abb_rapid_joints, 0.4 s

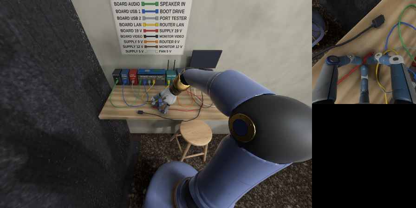R joints 54 5 58 110 31 63 -28, 446 141 5, 9 52 -85, 93 26 26, 12, tips 0 -13 132, 14 8 132, -11 9 132. Torso joints 262. Base. Head 0 44. Camera 21 150 440, 72 0 -69, 0 -100 0
MoveAbsJ [53.6,4.5,58.0,109.8,30.6,63.0,-28.2], vmax, fine, tool0;
g_MoveTo 12.4;
Set_thumb [0.0,-12.6,131.7];
Set_index [13.6,7.8,132.1];
Set_middle [-11.5,8.5,131.8];
Set_torso [261.8];
Set_base [0.0,0.0,0.0];
Set_head [-0.1,43.9];

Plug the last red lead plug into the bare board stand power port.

MoveAbsJ [52.7,5.4,58.3,110.3,30.4,61.4,-27.9], vmax, fine, tool0;
g_MoveTo 8.8;
Set_thumb [0.0,-13.1,132.8];
Set_index [14.1,7.9,133.1];
Set_middle [-6.6,3.4,132.5];
Set_torso [260.7];
Set_base [0.1,0.0,0.0];
